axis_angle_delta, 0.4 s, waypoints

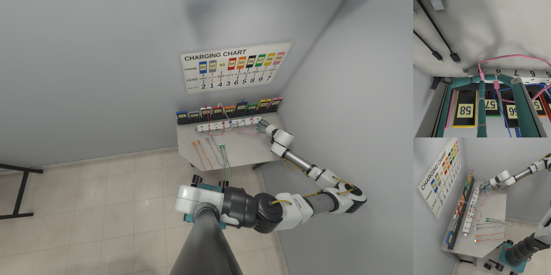R 611 -281 51, 63 30 -72, -5 94 35, 6, tips 0 -8 199, 11 6 200, -7 3 199. Base. Camera 36 0 1080, 35 8 -93, 20 -98 -1

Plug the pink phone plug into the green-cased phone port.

position: -3.0 -1.3 -1.5; rotation: -0.48 0.84 0.27 22.0; gripper: 0.0; thumb: 0.0 0.2 -0.1; index: -0.6 -0.4 -0.2; middle: 0.3 -0.1 -0.1
base: 0.0 0.0 0.0
